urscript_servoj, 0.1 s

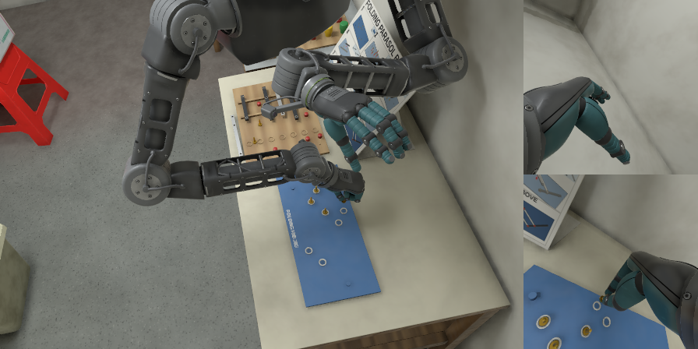R joints 11 43 -66 119 20 -48 11, 290 -39 77, 0 -1 -100, 51 86 -1, 0, tips 15 36 125, 17 51 125, 7 43 69, -10 41 62. L joints 53 -6 -80 111 -43 -104 65, 446 -154 505, 84 0 -55, -55 0 -84, 96, tips 15 12 123, 21 -106 124, 4 -106 125, -13 -107 122. Torso joints 535. Base. Camera 702 -471 1048, -52 25 -82, 57 82 -11
servoj([0.1968, 0.7488, -1.1513, 2.0817, 0.3549, -0.8305, 0.1933]) # right
rq_move(255) # right
set_thumb([0.015, 0.036, 0.125]) # right
set_index([0.017, 0.051, 0.125]) # right
set_middle([0.007, 0.043, 0.069]) # right
set_ring([-0.010, 0.041, 0.062]) # right
servoj([0.9227, -0.1049, -1.4042, 1.9397, -0.7437, -1.8107, 1.1290]) # left
rq_move(0) # left
set_thumb([0.015, 0.012, 0.123]) # left
set_index([0.021, -0.106, 0.124]) # left
set_middle([0.004, -0.106, 0.125]) # left
set_ring([-0.013, -0.107, 0.122]) # left
set_torso([0.535])
set_base([0.000, 0.000, 0.0000])

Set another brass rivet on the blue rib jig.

servoj([0.1960, 0.7397, -1.1540, 2.0215, 0.3604, -0.7809, 0.1755]) # right
set_thumb([0.016, 0.042, 0.123]) # right
set_index([0.017, 0.050, 0.125]) # right
set_middle([0.007, 0.043, 0.070]) # right
set_ring([-0.010, 0.040, 0.062]) # right
set_base([0.000, 0.000, -0.0003])
